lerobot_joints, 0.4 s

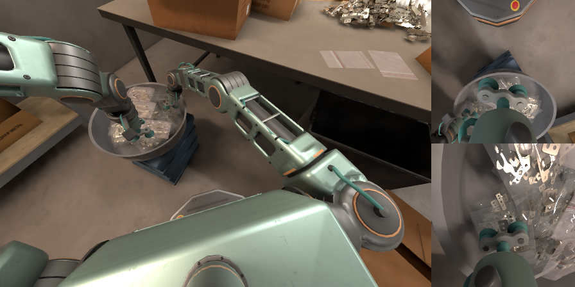R joints 95 -17 10 34 -17 -48 21, 707 69 507, 10 38 -92, -20 91 36, 0. L joints 148 17 39 124 38 -32 7, 430 154 676, 0 0 -100, 0 100 0, 40. Torso joints 308. Camera 113 -17 1091, 47 -13 -88, -27 -96 0
{"right_j1.pos": 95.3, "right_j2.pos": -17.1, "right_j3.pos": 10.0, "right_j4.pos": 33.7, "right_j5.pos": -17.0, "right_j6.pos": -47.8, "right_j7.pos": 20.6, "right_grip.pos": 0, "left_j1.pos": 147.5, "left_j2.pos": 16.8, "left_j3.pos": 39.1, "left_j4.pos": 124.0, "left_j5.pos": 38.3, "left_j6.pos": -31.6, "left_j7.pos": 6.5, "left_grip.pos": 100, "t1.pos": 307.9}

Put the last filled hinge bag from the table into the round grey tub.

{"right_j1.pos": 95.3, "right_j2.pos": -17.1, "right_j3.pos": 10.0, "right_j4.pos": 33.7, "right_j5.pos": -16.9, "right_j6.pos": -47.8, "right_j7.pos": 20.6, "right_grip.pos": 100, "left_j1.pos": 147.5, "left_j2.pos": 16.8, "left_j3.pos": 39.1, "left_j4.pos": 123.9, "left_j5.pos": 38.3, "left_j6.pos": -31.5, "left_j7.pos": 6.5, "left_grip.pos": 100, "t1.pos": 307.9}
